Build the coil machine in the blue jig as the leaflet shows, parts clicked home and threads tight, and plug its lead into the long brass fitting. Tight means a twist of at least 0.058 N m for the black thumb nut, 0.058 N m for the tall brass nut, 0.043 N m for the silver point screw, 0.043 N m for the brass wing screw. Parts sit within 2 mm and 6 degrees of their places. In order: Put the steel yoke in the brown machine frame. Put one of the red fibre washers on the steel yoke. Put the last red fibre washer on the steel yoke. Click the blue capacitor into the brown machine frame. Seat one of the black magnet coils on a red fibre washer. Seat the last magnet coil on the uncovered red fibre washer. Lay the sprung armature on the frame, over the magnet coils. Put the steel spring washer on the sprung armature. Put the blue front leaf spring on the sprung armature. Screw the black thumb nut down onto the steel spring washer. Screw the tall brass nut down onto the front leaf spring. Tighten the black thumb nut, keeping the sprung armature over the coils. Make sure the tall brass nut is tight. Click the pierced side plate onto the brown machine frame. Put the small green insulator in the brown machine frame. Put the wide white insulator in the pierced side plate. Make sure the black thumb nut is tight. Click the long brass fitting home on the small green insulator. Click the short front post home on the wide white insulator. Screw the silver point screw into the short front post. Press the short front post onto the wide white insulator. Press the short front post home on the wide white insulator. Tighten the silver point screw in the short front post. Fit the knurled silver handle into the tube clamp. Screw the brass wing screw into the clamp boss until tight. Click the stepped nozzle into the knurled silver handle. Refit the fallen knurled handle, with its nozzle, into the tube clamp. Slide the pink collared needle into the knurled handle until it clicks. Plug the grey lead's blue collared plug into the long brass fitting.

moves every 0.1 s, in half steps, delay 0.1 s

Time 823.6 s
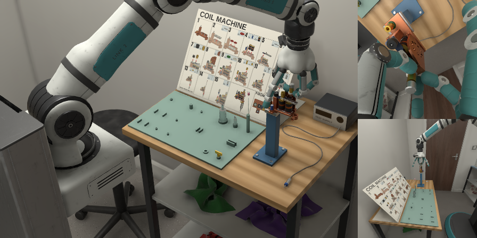C536 R567731586497600498576501435012t500486632i589471645m507512632r492512632l410471645e487627542

R496514500t500517485m496485489r505486489
R494518502r505485489l501500500
R494520502m496484489
R494520504t500517486m492487488r509487488
hold
hold
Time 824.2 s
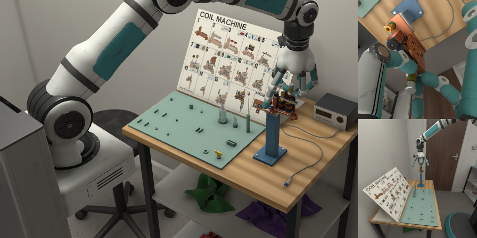C536 R566731586497600499576501436012t500486631i589471645m506512631r493512632l411471645e487627542

R496520502r508486488
hold
hold
R496522502
R496524504
R496526504
R496528504
hold
R498528504
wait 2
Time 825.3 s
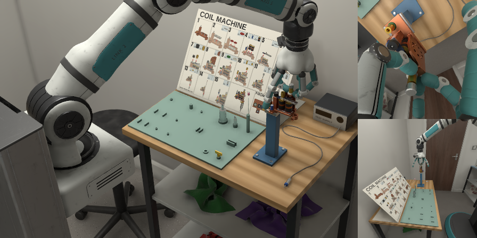C536 R566732586498600499576501436012t500486631i589471645m506513630r494513631l411471645e487627542

R498524502
R498518502
R498512500
R500506500
R500502498
R500498498
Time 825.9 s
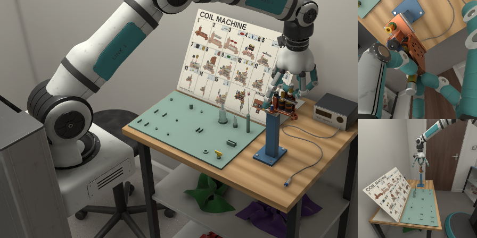C536 R566732586497600498576501436012t500487631i589471645m506513631r494513632l411471645e487627542

hold
hold
R500496498
R500494498
hold
R500494498
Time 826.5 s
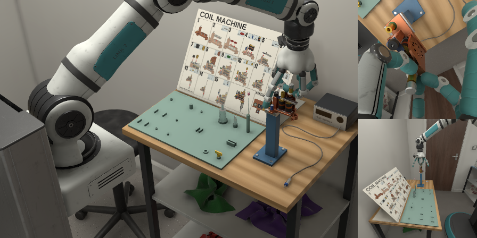C536 R566731586497600498576501436012t500487632i589471645m506513632r494513633l411471645e487627542

hold
hold
R500496498
R500498498
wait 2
Rt500509493m496492494r504492494
Rt500501500m500499500r500499500
Rt500499500m500501500r500501500
R500500498m501501500r499501500
Rt500499500m501502500r500502500
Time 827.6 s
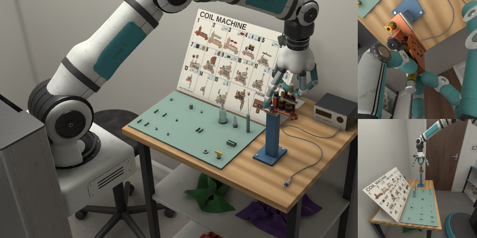C536 R566731586497600498576501435013t500486633i589471645m507513632r493513633l411471645e487627542

Rt500498500r499502500
Rt500495500m502503500r498503500
Rt500495500m501502500
Rt500497500i504499498m501502500l496499498
Ri512496493m501501500r498501500l486496492
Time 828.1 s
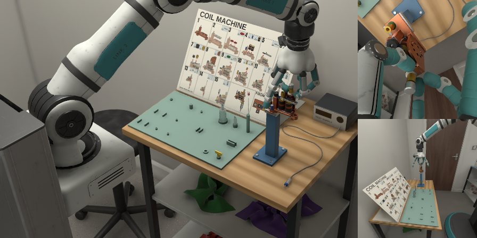C536 R566731586497600498576501435021t500481632i589471645m509515632r491516633l411471645e487627542

Ri513496492m502500500r498500500l484495491
Ri513496492l485495490
Ri510497493l489496491
Ri508497494l492497493
Ri507498494
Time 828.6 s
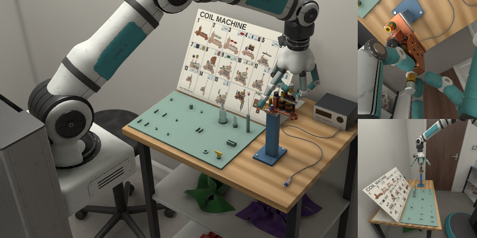C536 R566731586497600498576501435022t500481632i606466635m511516632r489516633l392465633e487627542

R498480498
R498450498i504499497
R498424498l499500499
R498416498
R498432498
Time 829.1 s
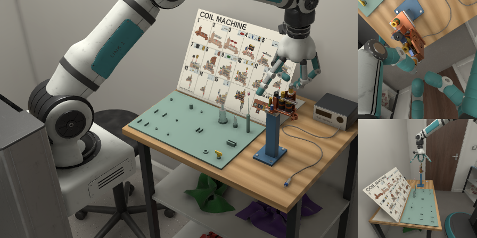C536 R566718586497600498576501435022t500480632i613463629m511516632r489516633l388463629e484622540

R500466498
hold
hold
hold
Rt500498503i498500501m502502503r498502502l501500501
Rt500483512i492502506m511514512r489514511l507502506
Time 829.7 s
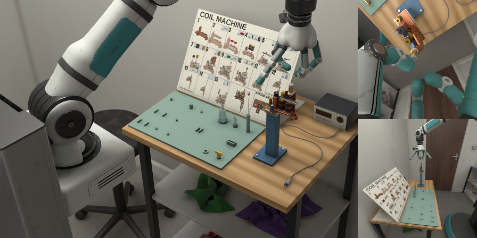C536 R566714586497600498576501435023t500480632i613463629m511516632r489516633l387463629e483621539

R498498498t500462517i483505512m526535518r474535517l517505513
Rt500441511i478507514m535547512r466547512l523508515
Rt500449503i480507512m531543503r469543503l521507513
Rt500466497m520527496r480527497l513504507
Rm509513496l506502503
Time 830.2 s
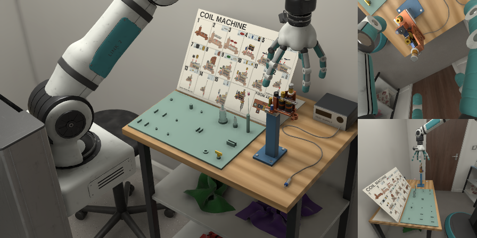C536 R566714586497600498576501435146t500419649i589471645m547565650r453565649l410471645e483621539

Rr497504498
hold
Rt500506500i496501500m498498500r502498499l504501500
R496496496t500510500i493502500m496494500r504495500l507502500
R494502494502500498500t500511500i491503500m494492500r505493500l509503500
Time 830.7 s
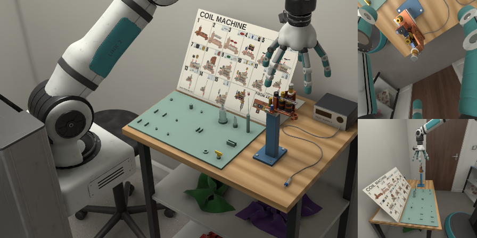C536 R566714586497600498576501435155t500416647i582473647m550570647r450570647l418473647e483621539

R492510493502500496500t500509500i491503500m494492500r506492500l510503500
R492514493502500496500t500507500i490503500m494492500r506491500l510503500
R494514494502502496500t500505499i490503499m494491499r506491499l510503499
R496512496t500504499i490503499m494491499r506491499l510503499
R498510496500500498500t500505500i490503500m494491500r506491500l510503500
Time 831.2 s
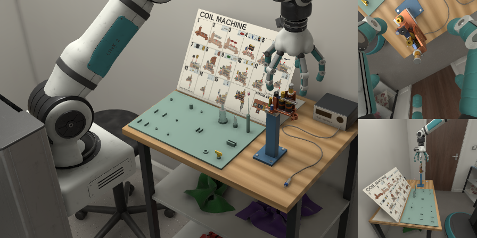C536 R565717585500600500576500435125t500427647i566478646m541556646r459556646l434478647e481619538

R498508498t500507500i490503500m494492500r506491500l510504500
Rt500508500i489504500m493491500r507491500l511504500
R500498498t500508500i489504500m493491500r507491500l511504500
Rt500508500i489504500m493490500r507491500l511504500
Rt500509500i489504500m493490500r507490500l511504500
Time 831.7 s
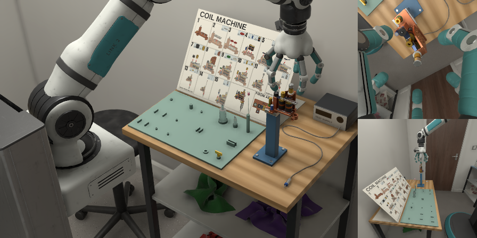C536 R565718584500600499576499435096t500438647i551483647m531543646r468543646l449483647e481619538

Rt500508500i489504500m493490500r507490500l511504500
Rt500509500i489504500m493490500r507490500l512503500
Rt500509500i489503500m493490500r507491500l512503500
Rt500511500i489503500m493491500r507491500l511503500
Rt500511500i489503500m493491500r507491500l511504500
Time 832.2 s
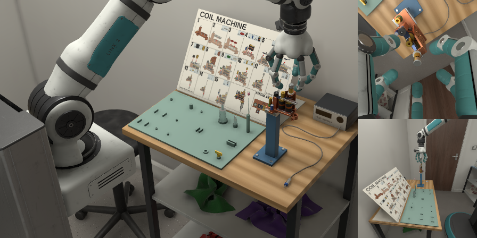C536 R565718584500600499576499435064t500453647i535489647m521529647r479529647l466488647e481619538

Rt500511500i488504500m493490500r507490500l511504500
Rt500511500i488504500m493490500r507490500l512504500
Rt500511500i493502500m497496500r503496500l505502500
Rt500511500i495502500m497496500r503496500l505502500
Rt500511500i496501500m498497500r502497500l504501500
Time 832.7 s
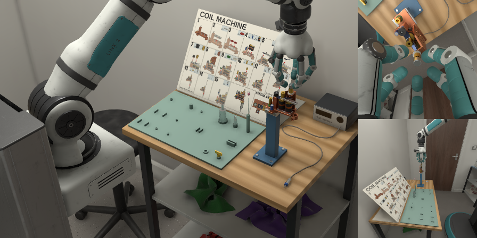C536 R565718584500600499576499435037t500468647i522493647m514519647r486519647l477493647e481619538

Rt500504499i498501499m499498499r501498499l503501499
Rt500506497i489504495m493491495r507490495l511504495
Rt500502500i499500500m499499500r501499500l501500500
R498508498t500503501i500500501m500500501r500500501l500500501
R498528498
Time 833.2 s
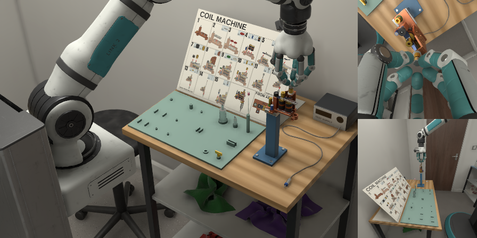C536 R565719584500600499576499435022t500478646i517495646m510514646r490514646l483495646e481619539

R498536498t500501500i499500500m499499500r501499500l501500500
R498528498t500507497i490503495m494492495r506491495l510503495
R498514498t500501500i499500500m500499500r501500500l500500499
R498504498t500501501i503499501m502502501r498502501l497499501
Rr496505503l494498503
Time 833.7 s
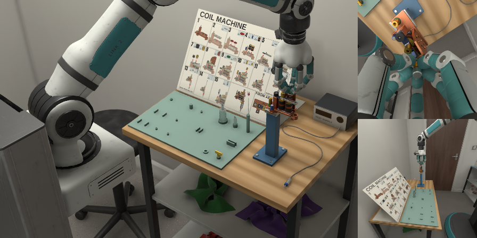C536 R565725584500600499576499435017t500481646i515495645m509512645r491513645l485495645e483621539

Rr498503501
hold
Rt500504500i497501500m498498500r502497500l503501500
Rt500506500i496502500m497497500r503496500l505502500
Ri496502500l505502500
Rt500506500i495502500m497496500r503496500l506502500
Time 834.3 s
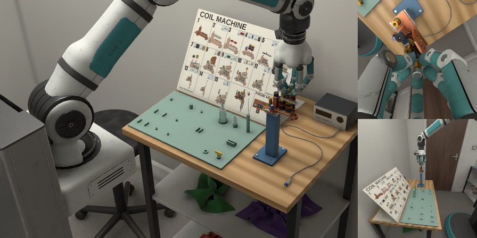C536 R565725584500600499576499435015t500485647i515495647m509513646r491513647l485495647e483621539

Rt500506499i495501500m498496500r503496500l506502499
Rt500502499i495501500m497496500r503496500l506502499
Rt500500499i495501499m500500499r500499499
Rt500506497i494502496m496494496r504494496l507502496
Rt500515492i483506489m490485489r511485489l518506488
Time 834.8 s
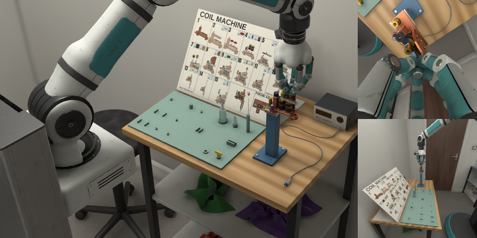C536 R565725584500600499576499435010t500487647i512496648m508511647r492510647l489496648e483621539

Rt500522487i474509480m484478481r517477481l527509479
Rt500522485i472509478m483476478r517476478l528509477
Rl527510478
Rt500521486m485475479l525511479
Rm486475479r516477479l525512479
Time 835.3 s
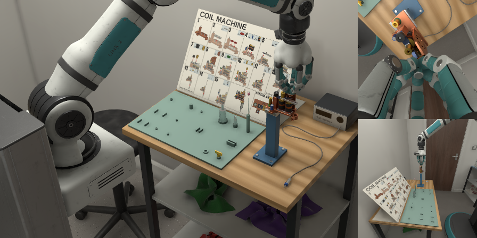C536 R565726584500600499576499435005t500490646i511498646m505510646r494509646l492496646e483621539

Ri471507478
hold
R498494498i471507477m487474479l524513479
hold
hold
